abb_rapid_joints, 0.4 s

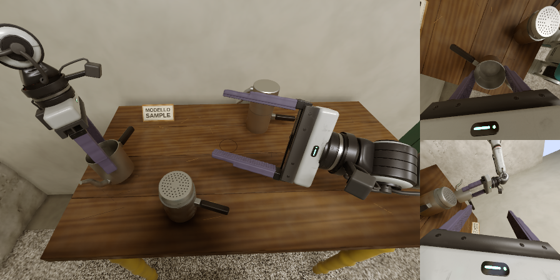R joints 80 70 -99 133 -132 -12 146, 403 -27 239, 34 94 0, 46 -17 87, 106. L joints 117 57 -117 104 -67 78 -15, 433 259 107, -7 -18 -98, -83 -54 16, 81. Torso joints 318. Base. Camera 150 0 468, 69 0 -73, 0 -100 0
T_ROB_R: MoveAbsJ [80.3,70.5,-98.6,133.4,-132.0,-11.7,146.2], vmax, fine, tool0;
T_ROB_R: g_MoveTo 105.6;
T_ROB_L: MoveAbsJ [116.6,57.2,-117.3,104.0,-66.9,78.5,-15.5], vmax, fine, tool0;
T_ROB_L: g_MoveTo 80.7;
Set_torso [318.4];
Set_base [0.0,0.0,0.0];

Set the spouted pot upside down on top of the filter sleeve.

T_ROB_L: MoveAbsJ [108.6,57.4,-110.0,92.2,-44.3,78.9,-22.1], vmax, fine, tool0;
T_ROB_L: g_MoveTo 70.8;
Set_base [-0.2,0.0,0.0];
